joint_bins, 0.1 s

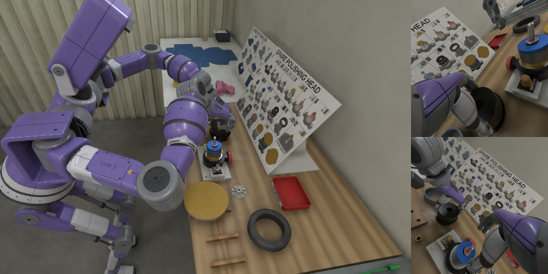R joints 121 38 -71 111 67 -85 52, 535 -55 170, 0 0 -100, 94 34 0, 72, tips 15 4 124, 24 90 125, 6 90 125, -10 40 66. L joints 125 44 -98 98 74 -51 30, 598 113 60, 0 0 -100, -86 50 0, 80, tips 15 0 125, 22 -95 126, 4 -95 126, -13 -90 121. Torso joints 365. Base. Camera 369 -699 703, 15 75 -65, 98 -17 3

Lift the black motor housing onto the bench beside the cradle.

124 129 126 130 123 131 129 192 128 128 128 128 128 128 128 128 128 128 128 128 128 128 128 128 128 128 128 175 128 139 128 128 121 128 128 125 128 128 128 128 128 128 128 128
